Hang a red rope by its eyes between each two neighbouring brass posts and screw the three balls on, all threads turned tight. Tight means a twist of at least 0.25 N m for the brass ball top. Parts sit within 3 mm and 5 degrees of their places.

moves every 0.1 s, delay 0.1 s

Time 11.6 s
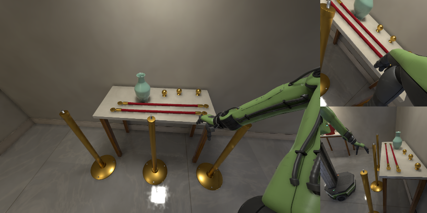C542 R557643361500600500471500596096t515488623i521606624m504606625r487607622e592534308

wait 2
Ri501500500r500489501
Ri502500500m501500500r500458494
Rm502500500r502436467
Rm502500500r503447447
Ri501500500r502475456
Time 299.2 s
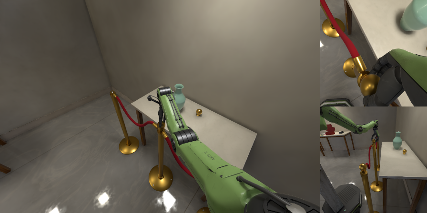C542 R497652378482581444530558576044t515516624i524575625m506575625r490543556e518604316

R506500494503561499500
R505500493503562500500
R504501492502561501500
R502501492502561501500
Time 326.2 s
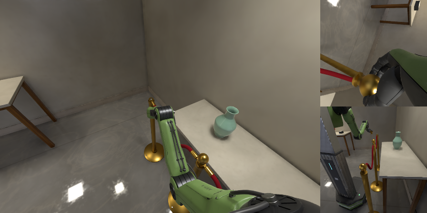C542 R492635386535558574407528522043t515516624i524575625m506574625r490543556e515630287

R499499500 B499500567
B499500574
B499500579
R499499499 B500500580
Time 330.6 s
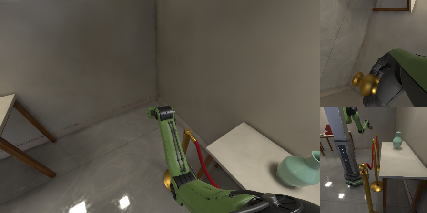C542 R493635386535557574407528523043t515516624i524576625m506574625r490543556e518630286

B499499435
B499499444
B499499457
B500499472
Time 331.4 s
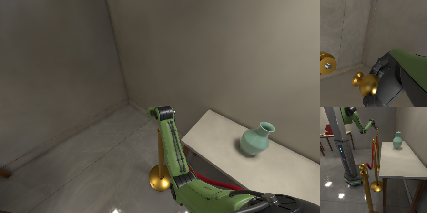C542 R492635386535558574407528522043t515516624i524576625m506574625r490543556e517630286

hold
hold
hold
R504502493500501500500 B500500500
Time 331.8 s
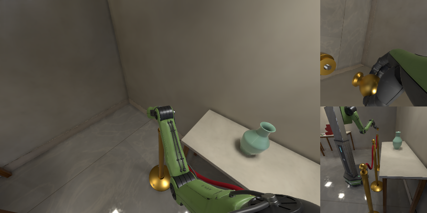C542 R492635386535557574407528523043t515516624i524576625m506574625r490543556e517630286

R509504486
R514508479500502501500
R515510478500503501500
R512516482
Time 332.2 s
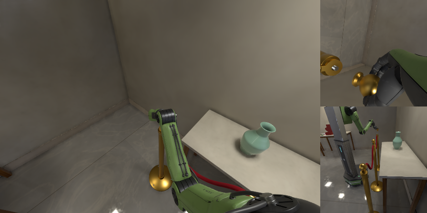C542 R496636382536558573407528524043t515516624i524576625m506574625r490543556e520632282

R508519489500501500500
R504519496
R501515499
R500509500500500500500
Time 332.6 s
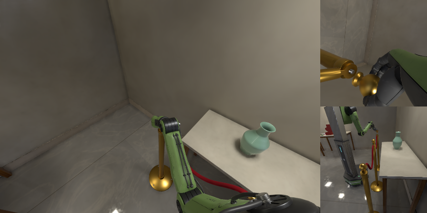C542 R499644376538558573407527526043t515516624i524576625m506574625r490543556e523636275

hold
hold
hold
R495500501500499500500
R491501502
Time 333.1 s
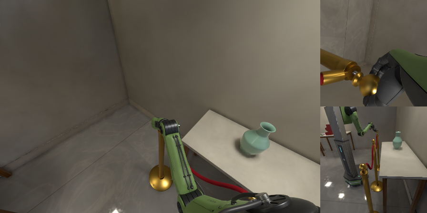C542 R499646376538558573407527526043t515516624i524576625m506574625r490543556e523636274

R492501502500499500500
R496501501
R499501500500500500500
hold
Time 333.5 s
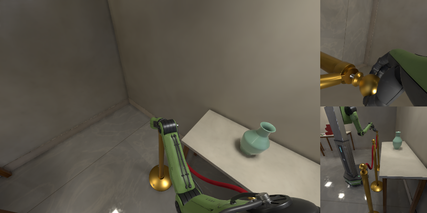C542 R497647377536558573407527525043t515516624i524576625m506574625r490543556e522636274

R500500499
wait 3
R500500500
R500502500
R500503500
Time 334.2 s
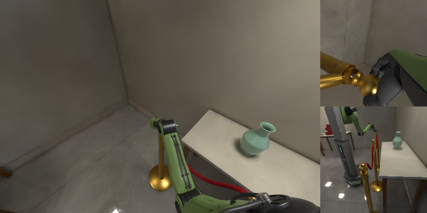C542 R497647377536558573407527525043t515516624i524576625m506574625r490543556e522636274

R500503499
R500503499
R500503500
R499503500
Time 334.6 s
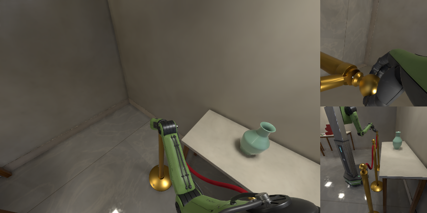C542 R497649377536558573407527525043t515516624i524576625m506574625r490543556e522636273

R499503500
R500504500
R500504500
hold
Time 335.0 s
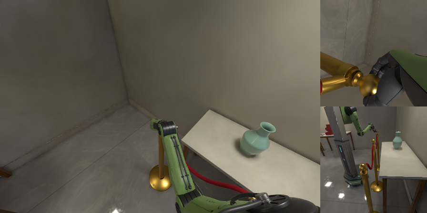C542 R497650377536558573407527525043t515516624i524575625m506574625r490543556e522636273

hold
Rt501513498i499494499m500494498
Rt500504500i500498500m500498500
Rt500499500i500501500m500501500
Rt500498500i500502500m500502500
Rt500497500i500504500m500504500
R500501500t500496500i500505500m500505500
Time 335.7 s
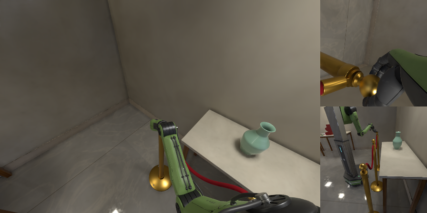C542 R497651377536558573407527525048t515513624i524577625m506575625r490543556e522636273

Rt500495500i500506500m500507500r500499504
Rt500498500r500499505
Rr500500506
Rr500499506
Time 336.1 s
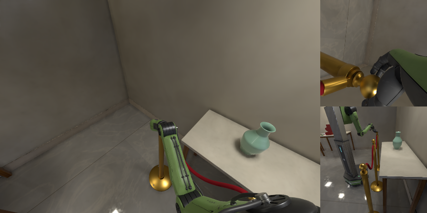C542 R497651377536558573407527525058t515509624i524583625m506582625r490542560e522636273

R500500500500499499500m500501500
R500500500497492490500r500499503
R500500500494484481500r500499502
R500500500490477475500
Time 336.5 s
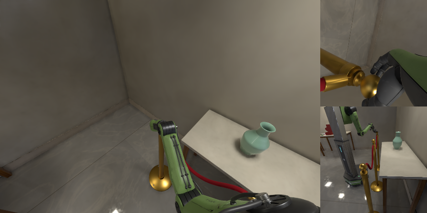C542 R497651377536556574408536517058t515510624i524583625m506583625r490541565e522636274

R501500499488472472500
R502499500486469472500
R503499500485468474500
R503498500484467477500
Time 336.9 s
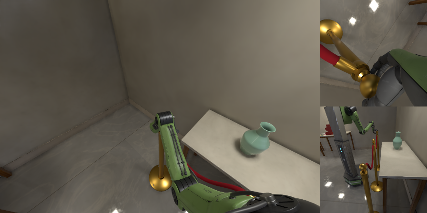C542 R497651377527557578431567475058t515510624i524583625m506583625r490540566e519631283

R503498500483466479500
R503498501483465482500
R503498502483464485500
R503498502485466488500
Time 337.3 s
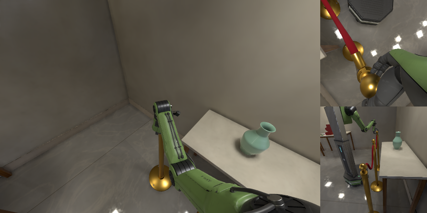C542 R497651377505572570481569430058t515510624i524583625m506583625r490540566e516622298

R502498501487471492500
R501499500492482496500
hold
hold
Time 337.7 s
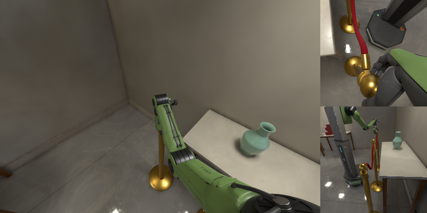C542 R497650377492580560507560420058t515510624i524583625m506583625r490540566e516618303

hold
Rt500505500i500495500m500495500
hold
Rt500505500i500495500m500495500
Rt500504500i500495500m500495500
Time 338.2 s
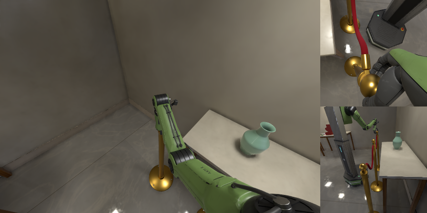C542 R498650377492580560507560420050t515514624i524579625m506579625r490540566e516618303

Rt500504500i500495500m500495500
Rt500499500i500495500m500495500
Rt500503500i499499500m500499500
Rt501510499i499497499m500497499r500501498
Rt501517498i499494499m500495498r500500497
Rt501517497i499493499m500494498
R499500500499510500500t501517497i499491499m500492498r500500497
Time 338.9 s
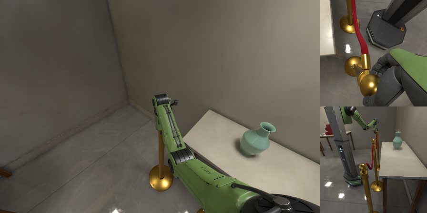C542 R498650377492580560507560421045t515516624i524576625m506576625r490540564e516618303

R497500500498529501500r500500497
R495500501498545501500
R494500502498555501500t503516497r500500497
R494500503498560500500
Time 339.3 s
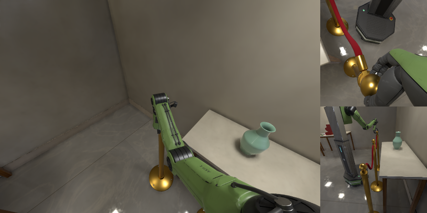C542 R497650377518581556471559425044t513517624i524576625m507576625r490540561e513614306

R494500505498561500500
R495500505498561499500t504515498i499490499m499491498r500501498
R496500506499561499500
R497500506499561499500
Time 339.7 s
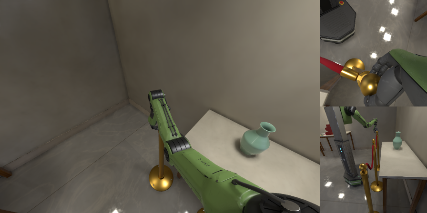C542 R497650378554582520423558472044t514517624i524577626m506576625r490541558e512606313

R499500506500561498500i499490498r500501498
R500500506500561498500
R502500506500561498500
R503500505501560498500
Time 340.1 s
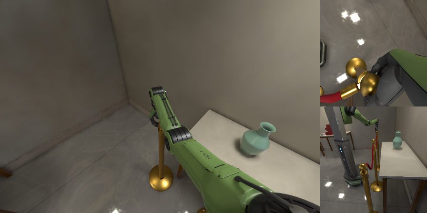C542 R497650378554580476426560532044t515516624i524576626m506575625r490542556e513600317

R504500504502560498500
R505500503502561498500
R506500501502561498500
R506499500502561499500
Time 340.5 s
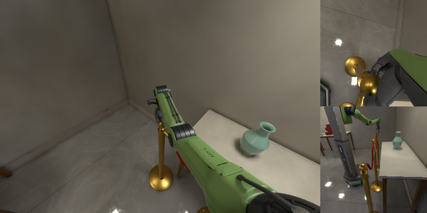C542 R497651379513580441486560579044t514516624i524575625m506574625r490542556e517601318

R506499499503561499500
R506500498503561499500
R505500496503561499500
R504500495503561500500
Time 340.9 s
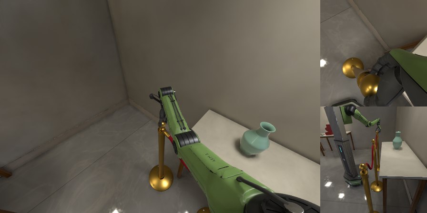C542 R498651379471582450545557568044t513516624i524575625m505575625r490542556e520607315

R503500495503561500500t505517498m501493498r500501500
R502500494503561501500
R501500494503561501500
R500501494502561502500
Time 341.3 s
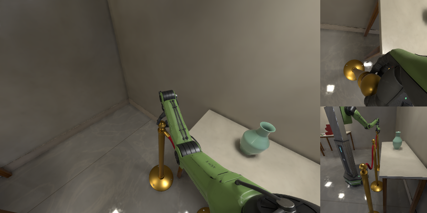C542 R498651378444583493582556511044t513517624i524576625m506576625r490543556e522615309

R499501494502561503500t505515498m500491498
R498501495502558504500
R497501497501553503500
R497501498500540503500
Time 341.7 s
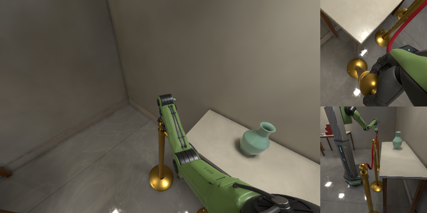C542 R498651377456580542560561448044t515517625i525576625m506575625r490543556e520619303

R499500500500521501500
hold
R500500501500500500500
hold
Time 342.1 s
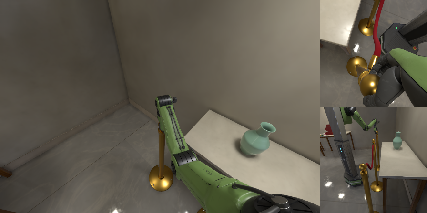C542 R498651377472579555536562430044t515516625i524576625m506575625r490543556e519619302

Rt502513498i498493499m500495499
R500500501500499500500t501504500i499498500m500498500
R501500501500497500500t500499500i500501500m500501500
R501500501501492500500t500498500i501502500m500502500
R502500501501484499500t500497500i501503500m500503500
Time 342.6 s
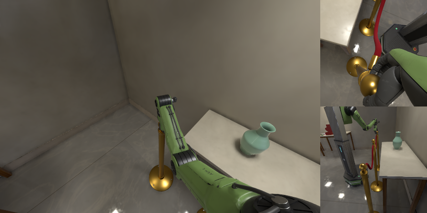C542 R498651377470579554540562432047t515515625i524577625m506577625r490543556e519619302

R503500502500468498500t500496500i500504500m500504500
R503500504499452496500t500495500i500505500m501506500r500498504
R503500506498443496500t500497500i499504500r500497506
R502500506498441496500r500498508
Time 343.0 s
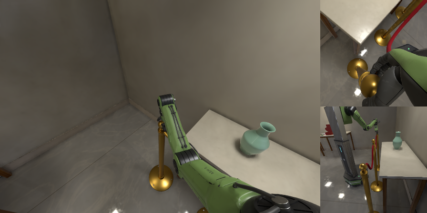C542 R498651378448581527574559466057t514510625i524582625m506582625r490541559e521618305

R501499507498441497500m500501500
R500499506497442498500r500500504
R498499506497442499500
R497500505497441499500
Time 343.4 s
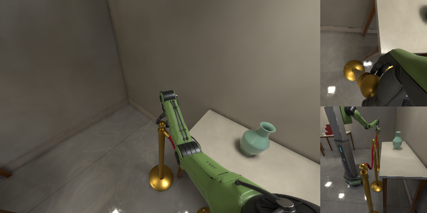C542 R498651378449583478577556531058t514510625i524583625m506583625r490540565e522613311

R496500505498441500500r500500501
R495500504498441501500
R494500503498441501500
R494500502498442501500
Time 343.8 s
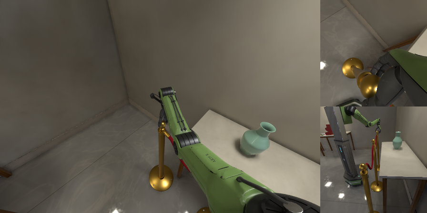C542 R498651379483581444529558576058t514510625i524583625m506583625r490540566e520605316

R493500500498442501500
R493500498498442501500
R494500497499441502500
R495500497499441502500
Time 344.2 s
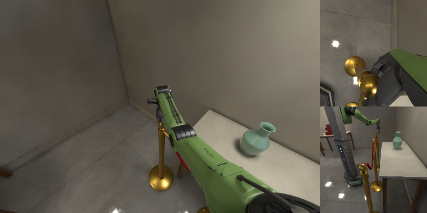C542 R497651379530580447463560570058t514510625i524583625m506583625r490540566e515599319

R495500495500441502500
R496499494500442502500
R498500493500442502500
R500499494500442502500
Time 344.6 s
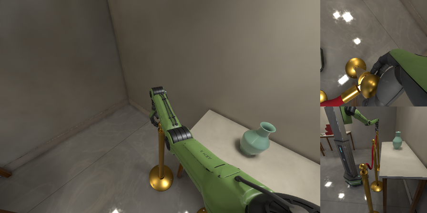C542 R497651378556581480424559527058t514510625i524583625m506583625r490540566e513601317

R501500494500441501500
R502500494501441501500
R503501494501441501500
R505500495501442501500
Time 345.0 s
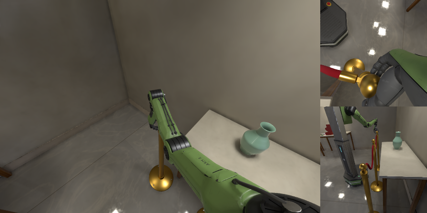C542 R497651377550582528428557461058t514510625i524583625m506583625r490540566e512608311

R506500496502442500500
R507500498502442500500
R507501499502446499500
R506500500502453499500
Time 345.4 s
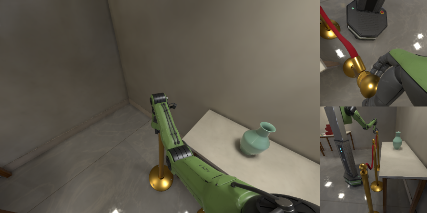C542 R497651377512581558479559422058t514510625i524583625m506583625r490540566e514615305

R503500500501471499500
hold
hold
hold
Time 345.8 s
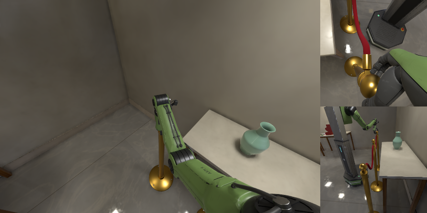C542 R498651377492580560507560420058t514510625i524583625m506583625r490540566e516618303

Rt501504500i500495500m500495500
hold
Ri500495500m500495500
R500500500t500504500i500495500m500495500
Rt500504500i500495500m500495500
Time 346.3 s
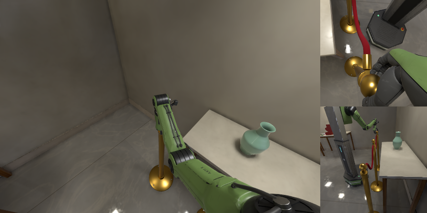C542 R498651377492580560507560420047t515515625i524577626m506576625r490540566e516618303

Rt500504500i500495500m500495500
Rt500502500i500499500m500499500
Rt500509499i499496500m500497499r500500498
Rt501515498i499494499m500494498r500500497
Rt501516497i499492499m500493498
R499500500499510500500t501517497i499490498m500491498r500500497
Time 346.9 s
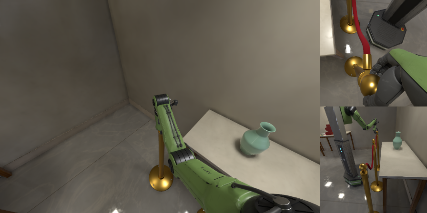C542 R498651377492580560507560420044t515516625i524576626m506575625r490540564e516618303

R497500500499529501500r500500497
R494500501498545501500
R493500502498555501500t503517497r500500497
R493500504498559500500
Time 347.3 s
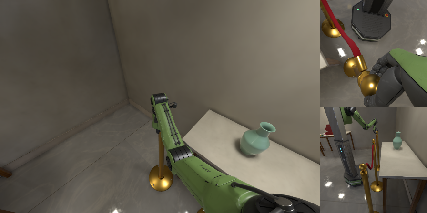C542 R497651377524581553463558428044t514517624i524575626m506575625r490540560e513614306

R494500505498561500500
R495500506498561499500t503516497m499490497r500501498
R496500506499561499500
R497501507499561499500
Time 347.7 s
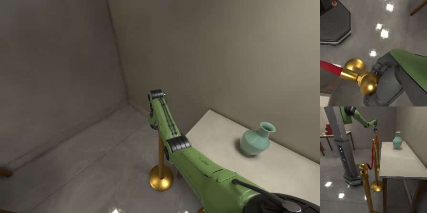C542 R497651378556581514421558480043t516517624i524576626m506575625r490541558e512606313

R499500507500562498500i499489498r500501498
R500500506500562498500
R502500506501561498500
R503500505501560498500
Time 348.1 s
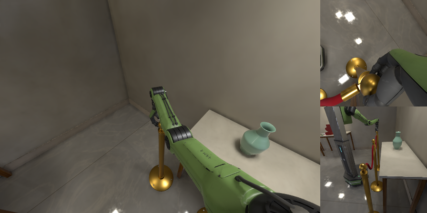C542 R497651378552580470430560539043t516516624i524575625m506575625r490542556e513601317

R504500504501561498500
R505500503502561498500
R506500502502561498500
R507499501502561498500i499491498m501492498r500501500
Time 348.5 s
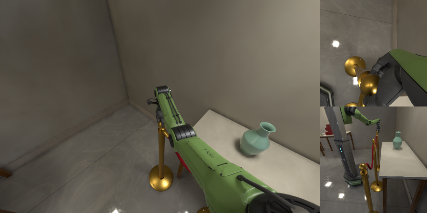C542 R497651379513580442486560579043t515516624i524575625m506574625r490542556e516600319

R507499499502561499500
R506499498503561499500
R506499496503561499500
R505500495503561500500
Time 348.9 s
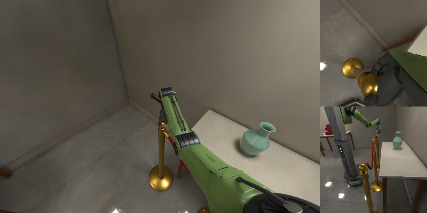C542 R498651378466582454553557563043t513516624i524575625m507575625r490543556e520607315

R504500494503561500500
R503500494503561501500
R501500494503561502500
R500500493502561502500t505516498m499490498
